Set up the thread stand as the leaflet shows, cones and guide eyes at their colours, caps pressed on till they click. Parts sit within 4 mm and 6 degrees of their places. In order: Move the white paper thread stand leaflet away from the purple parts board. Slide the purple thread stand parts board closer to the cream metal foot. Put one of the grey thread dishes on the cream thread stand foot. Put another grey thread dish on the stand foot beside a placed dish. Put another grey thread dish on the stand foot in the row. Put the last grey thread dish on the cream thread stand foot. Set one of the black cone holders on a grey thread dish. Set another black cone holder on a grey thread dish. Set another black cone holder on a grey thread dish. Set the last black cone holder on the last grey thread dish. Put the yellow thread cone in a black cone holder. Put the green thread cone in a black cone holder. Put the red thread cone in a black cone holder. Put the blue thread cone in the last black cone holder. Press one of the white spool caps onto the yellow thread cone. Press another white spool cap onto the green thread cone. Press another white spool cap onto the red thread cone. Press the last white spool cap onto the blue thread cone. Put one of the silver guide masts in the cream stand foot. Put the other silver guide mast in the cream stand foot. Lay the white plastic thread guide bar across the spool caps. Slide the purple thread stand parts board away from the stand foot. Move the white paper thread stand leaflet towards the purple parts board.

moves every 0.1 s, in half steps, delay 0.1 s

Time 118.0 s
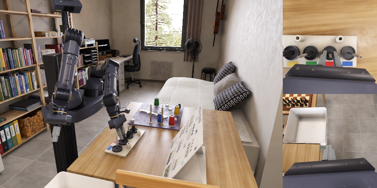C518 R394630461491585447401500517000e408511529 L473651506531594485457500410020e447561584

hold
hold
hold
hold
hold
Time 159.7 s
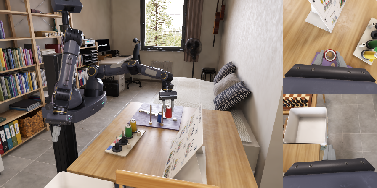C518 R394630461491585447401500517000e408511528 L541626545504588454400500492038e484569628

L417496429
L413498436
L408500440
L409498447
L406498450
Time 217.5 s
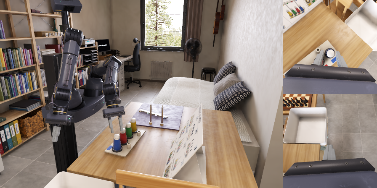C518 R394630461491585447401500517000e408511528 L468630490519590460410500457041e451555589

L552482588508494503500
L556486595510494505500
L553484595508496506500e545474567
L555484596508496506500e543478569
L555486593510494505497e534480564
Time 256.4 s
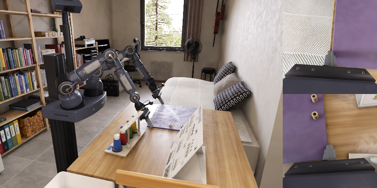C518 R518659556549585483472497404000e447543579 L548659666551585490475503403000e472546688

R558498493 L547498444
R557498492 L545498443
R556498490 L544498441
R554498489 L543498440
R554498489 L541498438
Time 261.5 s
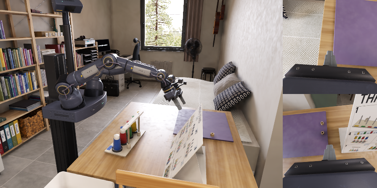C518 R558615529551585486473500404000e452545549 L589648643551585486473500404000e486577673

hold
B500497500
B500488500
R496498496 B500476500
B500463501
B500453501
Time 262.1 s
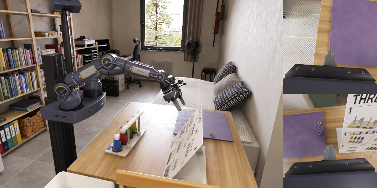C518 R556614522551585486473500404000e450545544 L587648636551585486473500404000e485576668

B500445501
B500440501
B499437501
B499439501
B500441501
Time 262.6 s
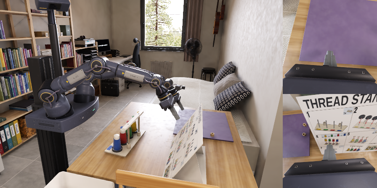C518 R547615492551585486474500404000e443545515 L578648606551585486474500404000e477576639

B500449500
B500456500
B500469500
B500480501
hold
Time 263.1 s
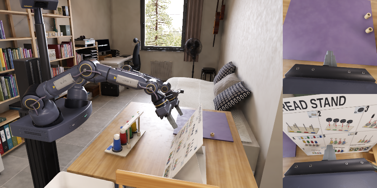C518 R541615469551585486474500403000e436545490 L572648583551585487474500403000e469576615

hold
hold
hold
hold
R493500480500500497500 L493488480500500497500
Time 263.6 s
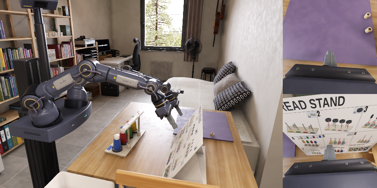C518 R541615469551585486474500403000e435545489 L572648584551585486474500403000e469576613

R489500458497500494500 L488480460499500496500
R484500434498500491500 L485468436498500491500
R481500420499500490500 L481460420498500489500
R479502408498500489500 L479456408498500489500
R479504408496500487500 L479456408498500489500
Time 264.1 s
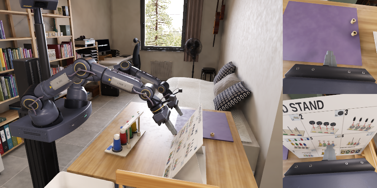C518 R538615454557581485474500403000e433542482 L569641568557581485474500403000e468568610

R479504405496500487500 L479456405496500487500e495460453
R478502407498500489500 L478454407496500487500e495464450
R479500408498500489500 L479456411496500490500
R479502408496500487500 L481456410495500488500
R479502408496500487500 L479458408496500487500
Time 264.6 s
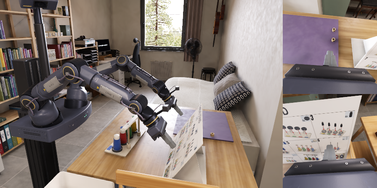C518 R533616428566574483474500403000e427542465 L564630543566573483474500403000e467556597

R479502411496500487500 L478456410498500489500
R480500413496500487500 L479456411498500489500
R483502421496500490500 L481460420498498489500e489492446
R487500441498500491500 L485472441498500491500e492498461
R491500463 L489482464497500494500e496500474
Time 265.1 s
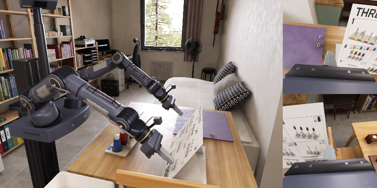C518 R529618405573566481474500403000e420548448 L559619519573566481475501403000e463549580

R494498484 L494490484
hold
R497498503499500499500
hold
R499496501
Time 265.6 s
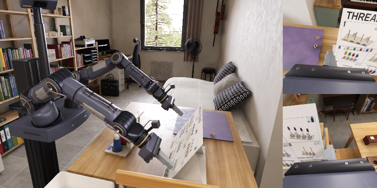C518 R528618401574564480474500403000e418550444 L558617516574564481475500403000e462548577

hold
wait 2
R498498504 L498498504
R498498507 L500498506
hold
hold
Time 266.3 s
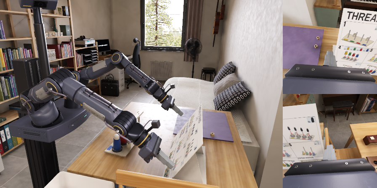C518 R528618402574564480474500403000e418550444 L558617516574564481475500403000e462548577

hold
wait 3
R510508505 L506508495
R522518504 L516520488
R534526502 L526530482
R537530499 L532532482
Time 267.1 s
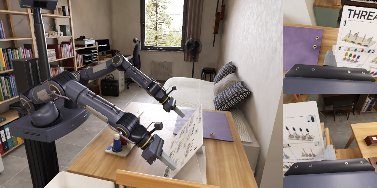C518 R532621402574564480474500403000e421553445 L561620514574564481475500403000e463552575

R528526499 L527526489
R518516500 L519516497
L506506500
R499498501
R497496500500500500500
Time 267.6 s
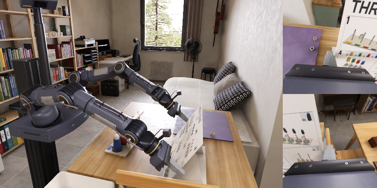C518 R538626402574564481474500403000e427565447 L567626512574564481475500403000e466563571

hold
hold
R497498506 L497498500
R500498508 L497498497
R501496516 L493498490
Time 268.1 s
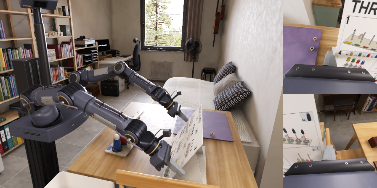C518 R538626402574565481475500403000e427565447 L567626511574564481475500403000e466563571

R502496520 L492498485
R502496520 L491498484
R502498520 L492498485
L491498484
R505498520 L491498484
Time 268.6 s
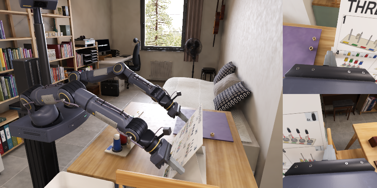C518 R538626404574564479473499404000e427563448 L567626509575564482476501403000e465564568

hold
hold
R504498526 L488498478
R506496530 L487494474
R508484530 L487482474
R511470530 L487468474
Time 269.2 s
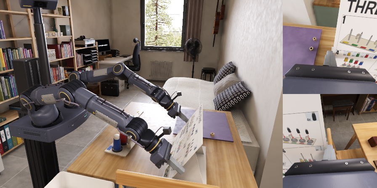C518 R538626404573564478473499404000e428562449 L567626509575564484477502403000e465564567

R514460536 L491458481
R517462546504494499500 L495458491
R529474562 L502470509
R537488577504494499500 L507486523494504500500
R541498584504492499500 L511496530494502500500
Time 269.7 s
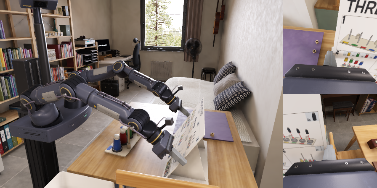C518 R541618407573564479473499404000e429559452 L569618513575564484477503403000e465561570

R537504580 L509500527
R528516564 L501514510
R516528548 L495524491
R508530536 L488526478496506501500
R506524530 L487522474
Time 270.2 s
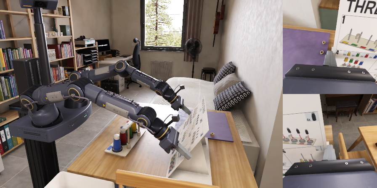C518 R548621418574564480475499403000e433562458 L574621524575564485479502402000e467562576

R506516530 L486516472
R506514530 L486512472
R506508530
hold
hold
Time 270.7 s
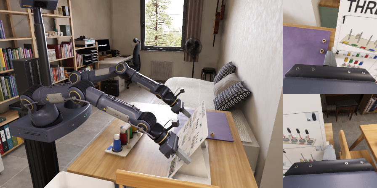C518 R548626419574564480474499403000e434565458 L574626524575564486479502402000e468565575

R502500517 L488498484e504510507
R500498506 L490498495
R494496497 L490496507
R485490492 L488490516
R466474495 L472472520
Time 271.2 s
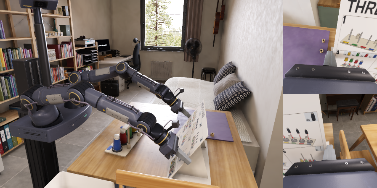C518 R548626418574565482476500403000e433566457 L573626525575564483477501403000e468564578

R453460508 L455460516
R454460512 L454460512
R467472508 L468474510
R484488506 L484488506
hold
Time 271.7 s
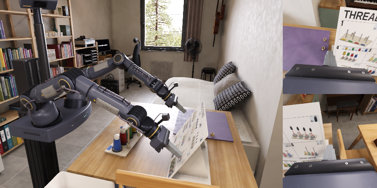C518 R538618419575564482476501403000e426550454 L565618529575564482477500403000e464550584

R499498501
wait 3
L497498500
R497496500
L497498500
L497498500
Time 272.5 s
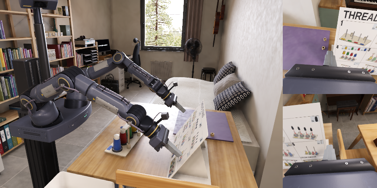C518 R538618419574565482476501403000e426549454 L564618529575564482477500403000e463549584

hold
hold
R483484508500500500540 L483484508500500500540
R465468515500500500540 L464468514500500500540
R446448524499500499540 L444448521499500499540
R433438531500500500540 L432438526500500500540e459430535
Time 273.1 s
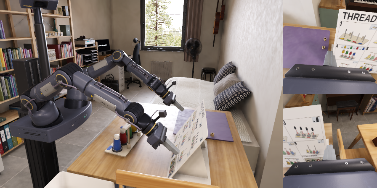C518 R534614420574564482476501403000e422544454 L561615530574564482477500403000e461544585

R428434533499500501540 L426434529500500500540e453432540
R428434533499500501540 L423434529500500500540
R428434533500500500540 L426434529500500500540
R435440529501498501540 L432440526501500501540
R451454523501500501540 L448454520501500501540
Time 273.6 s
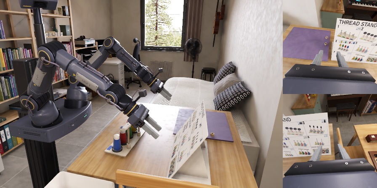C518 R515597428575564482476500403059e405522460 L541597537575564482476500403052e446524595

R468470515501500501536 L467470511500500500540
R485486508 L484486506499500501529
hold
R499498501
hold
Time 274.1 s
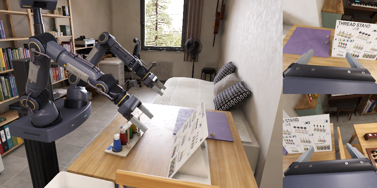C518 R508590432574565483477501403110e397516463 L533590540574564482476500403110e439518600

hold
hold
hold
hold
hold
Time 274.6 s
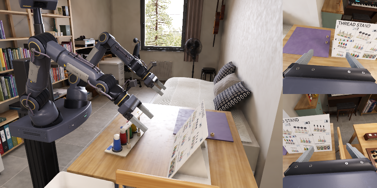C518 R508590432574565483477501403110e397516463 L533590540574564482476500403110e439518600

hold
hold
hold
hold
hold
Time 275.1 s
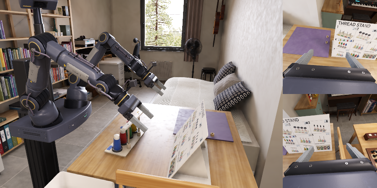C518 R508590432574565483477501403110e397516463 L533590540574564482476500403110e439518600

done
